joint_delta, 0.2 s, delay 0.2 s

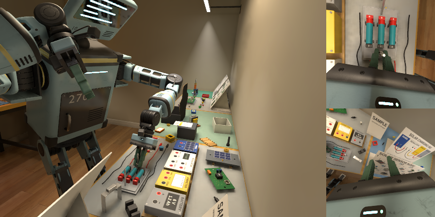R joints 106 53 -50 128 -107 107 11, 465 -250 404, 62 1 -79, 63 -61 49, 36. L joints 100 29 -111 110 -110 41 4, 407 11 38, 7 -47 -88, -99 -13 0, 12. Torso joints 461. Base. Camera 870 -529 505, -52 81 -29, 83 55 5

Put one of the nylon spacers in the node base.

R501500500500500500500500 L501499500500500505501515 B500500500
